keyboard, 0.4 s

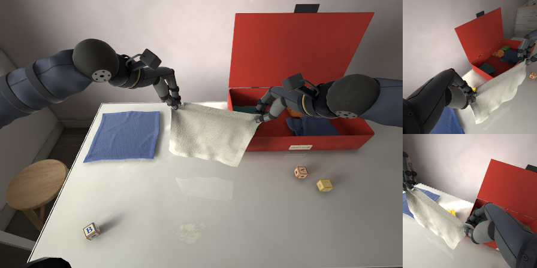R 158 374 370, -41 91 4, -4 -6 100, 0, tips 16 43 122, 21 58 125, 5 55 124, -13 53 122, -27 55 109. L -67 348 403, 37 93 -6, -35 8 -93, 0, tips 13 -37 125, 17 -50 125, 4 -49 127, -13 -47 122, -28 -49 110. Base. Head 8 50. Camera 672, 0 77 64, 100 0 0

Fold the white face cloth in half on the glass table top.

R> d7 s5 q1 l4 L> d6 f21 s8 q1 j2
